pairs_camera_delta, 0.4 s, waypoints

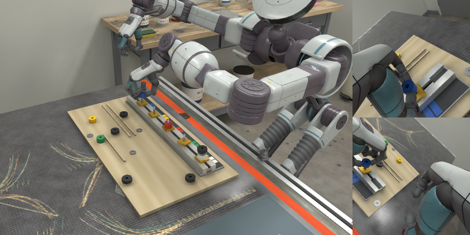R -201 -281 1678, -1 86 52, -63 39 -67, 24, tips 24 27 133, 25 89 135, 9 54 93. L -140 -82 1556, -4 86 50, 96 -10 25, 11, tips 24 -35 133, 26 -78 135, 9 -55 79. Base. Camera 806, 1 -86 -52

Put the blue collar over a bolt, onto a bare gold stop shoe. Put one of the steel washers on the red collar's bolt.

R: position x=+0 y=+0 z=+0 grip=+1 thumb thumb_x=+0 thumb_y=+0 thumb_z=+0 index index_x=+0 index_y=+1 index_z=-1 middle middle_x=+0 middle_y=+0 middle_z=+0 | L: position x=-1 y=+19 z=+12 grip=+1 thumb thumb_x=+0 thumb_y=+1 thumb_z=+0 index index_x=+0 index_y=+0 index_z=-1 middle middle_x=+0 middle_y=+1 middle_z=+0
